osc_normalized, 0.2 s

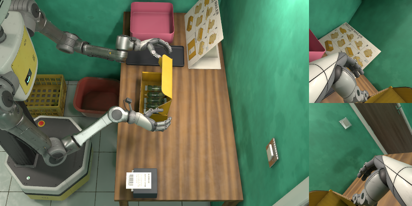R 736 -87 976, 76 58 -28, 60 -80 0, 45, tips 14 20 134, 25 81 135, 7 82 135, -11 82 131. L 732 281 975, 78 -56 -29, -58 -81 0, 44, tips 14 -21 134, 25 -81 135, 7 -82 135, -12 -82 131. Base. Camera 668 -899 2418, 1 52 -85, 100 4 4

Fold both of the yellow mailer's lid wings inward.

[-0.008, 0.077, -0.006, -0.071, 0.069, 0.138, 0.13, 0.000, 0.000, 0.000, 0.000, 0.000, 0.000, 0.000, 0.000, 0.000, 0.000, 0.000, 0.000, -0.012, -0.078, -0.002, 0.059, 0.077, -0.146, 0.11, 0.000, 0.000, 0.000, 0.000, 0.000, 0.000, 0.000, 0.000, 0.000, 0.000, 0.000, 0.000, 0.000, 0.000, 0.000]
